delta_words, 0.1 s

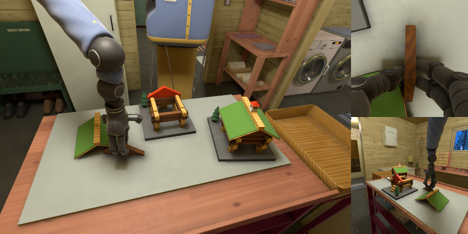R -177 551 455, 0 100 -1, -2 -1 -100, 13, tips 0 -18 176, 15 17 178, -15 19 178. Base. Camera 617, 3 65 76, 100 -5 0

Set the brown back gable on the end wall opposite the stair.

R up 30 near 1 close 13t500510496i500492497m500493497 B500500500
